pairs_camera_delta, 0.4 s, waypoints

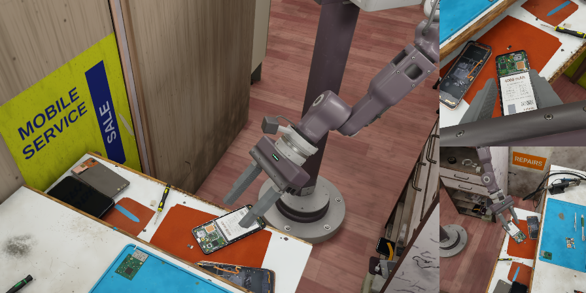R 36 123 762, -62 75 24, -48 -60 64, 51. Camera 663, 0 -73 -68

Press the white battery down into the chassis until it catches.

position x=+16 y=-48 z=-33 rotation rx=-0.1 ry=-0.2 rz=-0.2 grip=+48
